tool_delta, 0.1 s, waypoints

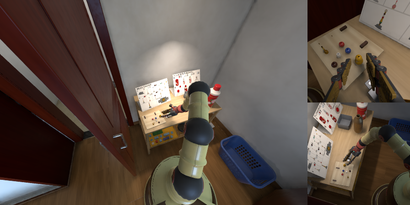R 106 928 673, -67 70 23, 32 0 95, 39. Camera 1002, 0 74 68, 100 0 0

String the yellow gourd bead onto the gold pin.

R501500512500500500497
